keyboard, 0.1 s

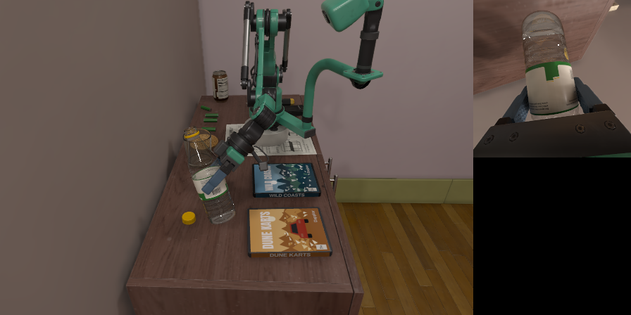R -76 414 559, -68 69 -27, 12 -26 -96, 59. Camera 527, -2 54 84, 100 4 0

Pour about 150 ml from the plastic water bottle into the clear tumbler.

> a2 f1 w9 k2 e3 l2 x3
